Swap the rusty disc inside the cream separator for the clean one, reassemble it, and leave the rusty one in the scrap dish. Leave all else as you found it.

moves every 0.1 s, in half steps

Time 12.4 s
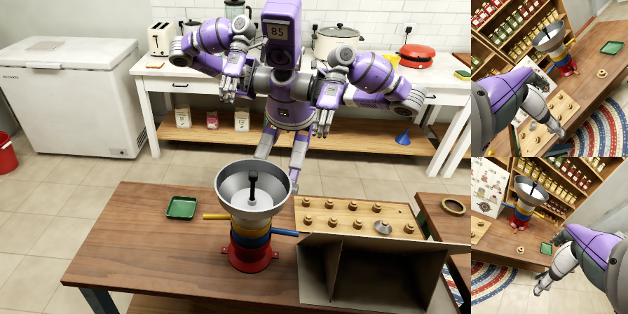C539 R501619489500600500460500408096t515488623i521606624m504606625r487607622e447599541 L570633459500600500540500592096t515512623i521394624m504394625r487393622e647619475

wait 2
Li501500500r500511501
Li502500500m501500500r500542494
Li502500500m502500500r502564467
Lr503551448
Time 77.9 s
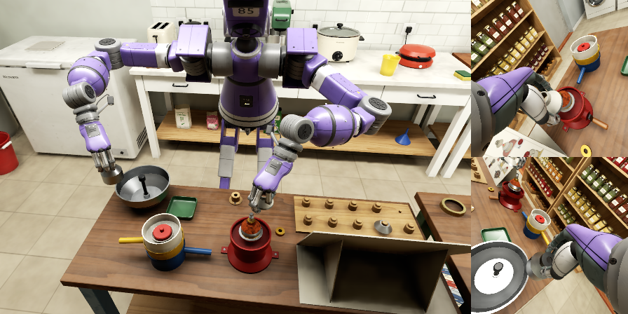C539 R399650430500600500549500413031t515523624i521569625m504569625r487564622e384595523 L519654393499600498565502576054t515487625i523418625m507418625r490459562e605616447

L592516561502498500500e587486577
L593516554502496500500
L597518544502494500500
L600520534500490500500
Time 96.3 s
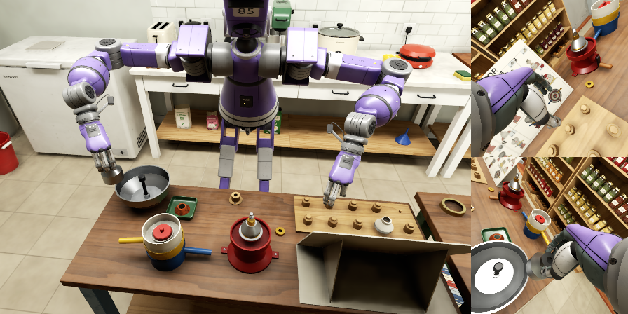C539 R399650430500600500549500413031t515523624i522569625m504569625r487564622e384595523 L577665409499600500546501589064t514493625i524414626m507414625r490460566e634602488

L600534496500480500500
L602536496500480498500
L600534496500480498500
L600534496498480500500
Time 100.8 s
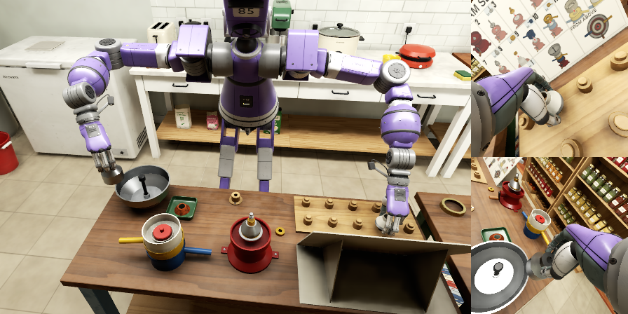C539 R399650430500600500549500413031t515523624i522569625m504569625r487564622e384595523 L625697408500600499516501599055t515489625i524419626m507420625r490459561e635605490

L496434500
L486420501
L462420502
L436430502
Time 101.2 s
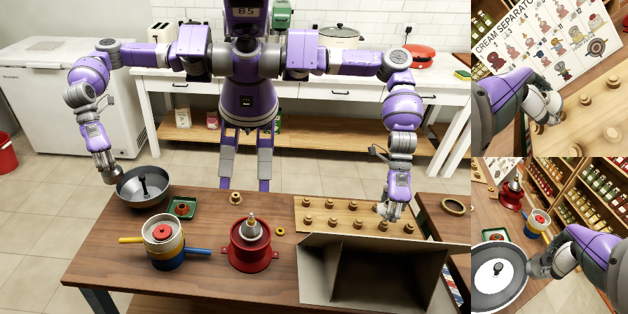C539 R399650430500600500549500413031t515523624i522569625m504569625r487564622e384595523 L619681408500600499516501599055t515489625i524419626m507420625r490459561e636597495

L414446503
L404460504
L398466502
L398468502
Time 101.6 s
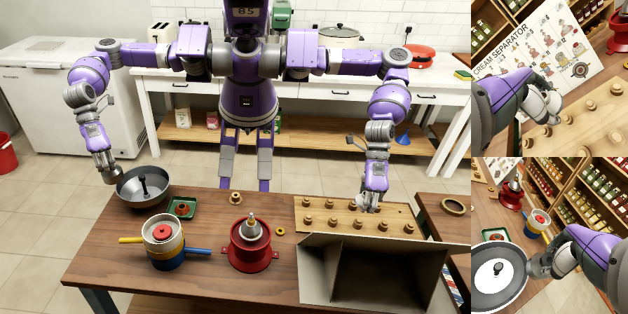C539 R399650430500600500549500413031t515523624i522569625m504569625r487564622e384595523 L598671409500600498516502599055t515489625i524419626m507420625r490459561e636596495

L396468504
L400468504
L398468502
L398468502
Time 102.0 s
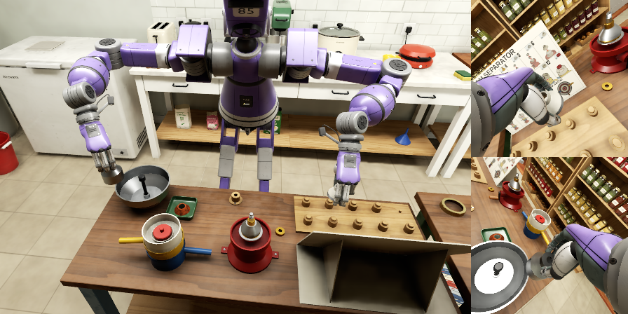C539 R399650430500600500549500413031t515523624i522569625m504569625r487564622e384595523 L576665409500600498516502599055t515489625i524419626m507420625r490459561e634603488

L398468504e476542435
L398468504e467542426
L400470496500504500500
L399474490500508500500
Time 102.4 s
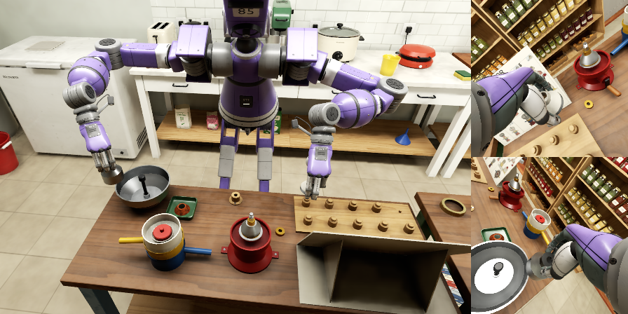C539 R399650430500600500549500413031t515523624i522569625m504569625r487564622e384595523 L553658409500600498517502598055t515489625i524419626m507420625r490459561e627613472

L397476480500516500500
L402480470500522500500
L405486460500528502500t501496500i499502500
L411490451500534502500
